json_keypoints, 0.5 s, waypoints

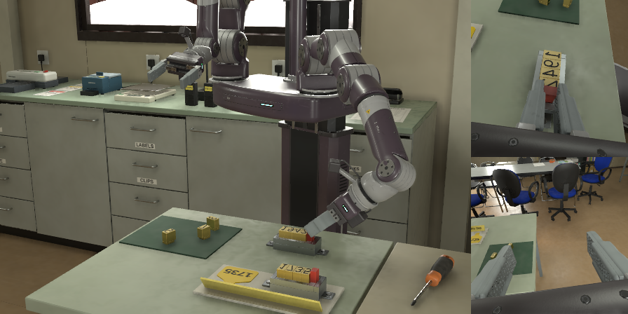R 391 -77 325, 91 30 -29, 35 -93 13, 94. L 420 479 53, 30 -70 -65, -93 -36 -5, 17. Base. Camera 1439 1326 578, -66 -71 -26, -73 68 -1
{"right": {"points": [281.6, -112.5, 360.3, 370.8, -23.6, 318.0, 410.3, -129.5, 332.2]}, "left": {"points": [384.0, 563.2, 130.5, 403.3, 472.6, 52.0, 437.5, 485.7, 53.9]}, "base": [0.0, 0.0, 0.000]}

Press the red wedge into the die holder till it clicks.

{"right": {"points": [281.5, -112.7, 360.3, 370.7, -23.8, 318.1, 410.3, -129.8, 332.3]}, "left": {"points": [387.0, 564.3, 126.9, 412.7, 475.9, 49.2, 431.3, 483.3, 49.5]}, "base": [-0.1, -0.1, 0.000]}
